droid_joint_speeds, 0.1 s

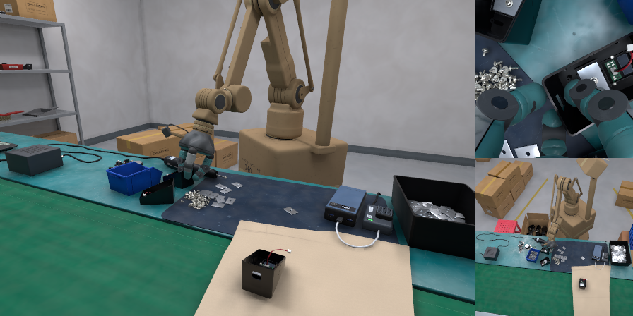R joints -28 32 155 0 65 145, 494 243 46, 37 20 -91, -40 -85 -35, 21, tips 0 -19 120, 19 11 122, -19 11 122. Torso joints 5. Camera 656 980 342, -37 -87 -32, -92 38 2

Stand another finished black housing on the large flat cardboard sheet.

[0.00, 0.00, 0.00, 0.00, 0.00, 0.00, 0.94, 0.000, 0.016, 0.010, 0.000, 0.000, 0.000, 0.000, 0.000, 0.000, 0.000]
